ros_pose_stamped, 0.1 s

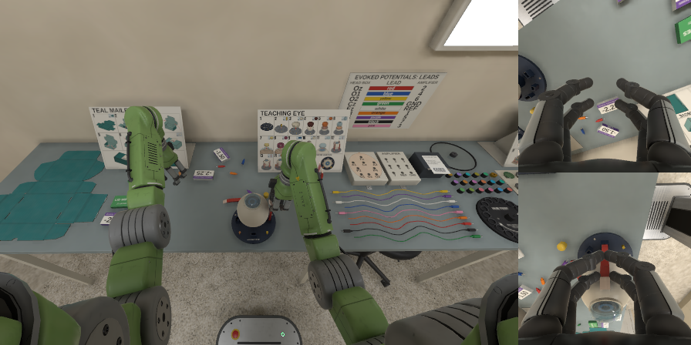R 498 -63 148, 0 17 -99, -100 -1 0, 0, tips 19 -7 146, 18 6 146, -18 14 147, -18 -14 147. L 589 324 192, 0 0 -100, 46 89 0, 33, tips 18 24 147, 18 -25 146, -18 -24 147, -18 25 146. Base. Head 0 50. Camera 112 1 789, 64 0 -77, 0 -100 0
right_pose: {position: {x: 0.4983, y: -0.0633, z: 0.1482}, orientation: {x: -0.707, y: 0.702, z: 0.060, w: 0.061}}
right_gripper: {position: 0.0000}
right_thumb: {thumb_x: 0.0186, thumb_y: -0.0066, thumb_z: 0.1458}
right_index: {index_x: 0.0184, index_y: 0.0064, index_z: 0.1460}
right_middle: {middle_x: -0.0184, middle_y: 0.0140, middle_z: 0.1466}
right_ring: {ring_x: -0.0184, ring_y: -0.0141, ring_z: 0.1467}
left_pose: {position: {x: 0.5888, y: 0.3240, z: 0.1921}, orientation: {x: 0.234, y: 0.972, z: 0.001, w: 0.001}}
left_gripper: {position: 0.0331}
left_thumb: {thumb_x: 0.0184, thumb_y: 0.0243, thumb_z: 0.1468}
left_index: {index_x: 0.0184, index_y: -0.0248, index_z: 0.1464}
left_middle: {middle_x: -0.0184, middle_y: -0.0242, middle_z: 0.1467}
left_ring: {ring_x: -0.0184, ring_y: 0.0246, ring_z: 0.1465}
base: {forward: 0.0000, left: 0.0000, turn_left: 0.000}
head: {pan: 0.001, tilt: 0.873}

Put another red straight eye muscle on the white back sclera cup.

right_pose: {position: {x: 0.4984, y: -0.0617, z: 0.1385}, orientation: {x: -0.707, y: 0.702, z: 0.058, w: 0.059}}
right_thumb: {thumb_x: 0.0186, thumb_y: -0.0039, thumb_z: 0.1445}
right_index: {index_x: 0.0184, index_y: 0.0026, index_z: 0.1444}
right_middle: {middle_x: -0.0184, middle_y: 0.0074, middle_z: 0.1445}
right_ring: {ring_x: -0.0184, ring_y: -0.0074, ring_z: 0.1446}
left_pose: {position: {x: 0.5888, y: 0.3242, z: 0.1920}, orientation: {x: 0.234, y: 0.972, z: 0.001, w: 0.001}}
left_gripper: {position: 0.0333}
left_thumb: {thumb_x: 0.0184, thumb_y: 0.0242, thumb_z: 0.1468}
left_index: {index_x: 0.0184, index_y: -0.0245, index_z: 0.1463}
left_middle: {middle_x: -0.0184, middle_y: -0.0249, middle_z: 0.1465}
left_ring: {ring_x: -0.0184, ring_y: 0.0242, ring_z: 0.1459}
head: {pan: -0.002, tilt: 0.873}
